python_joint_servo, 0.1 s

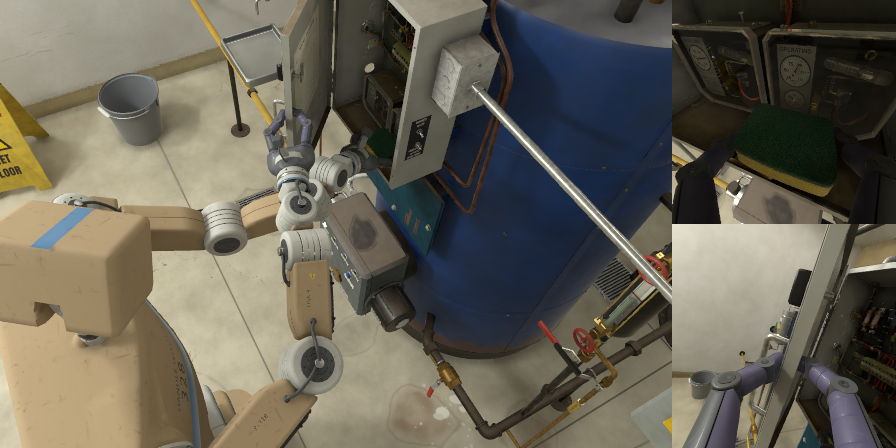R joints 88 -17 -69 59 -12 -8 151, 479 295 683, 36 93 7, 89 -37 25, 0, tips 0 -6 145, 0 10 146. L joints 61 -11 -6 47 43 -38 76, 736 306 450, 84 37 -40, 41 -91 0, 80, tips 0 52 145, 0 -45 147. Torso joints 578. Camera 155 -467 1512, 29 48 -83, 88 -47 3
right.servo_j([1.532, -0.298, -1.200, 1.037, -0.206, -0.141, 2.635])
right.gripper.move(0.000)
right.move_thumb(0.000, -0.006, 0.145)
right.move_index(0.000, 0.010, 0.146)
left.servo_j([1.065, -0.187, -0.110, 0.828, 0.758, -0.665, 1.335])
left.gripper.move(0.080)
left.move_thumb(0.000, 0.052, 0.145)
left.move_index(0.000, -0.045, 0.147)
torso.move(0.578)

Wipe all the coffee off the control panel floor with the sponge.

right.servo_j([1.533, -0.294, -1.199, 1.037, -0.210, -0.132, 2.635])
right.move_thumb(0.000, 0.013, 0.134)
right.move_index(0.000, -0.019, 0.129)
left.servo_j([1.057, -0.186, -0.100, 0.797, 0.738, -0.631, 1.357])
left.gripper.move(0.065)
left.move_thumb(0.000, 0.050, 0.146)
left.move_index(0.000, -0.039, 0.147)
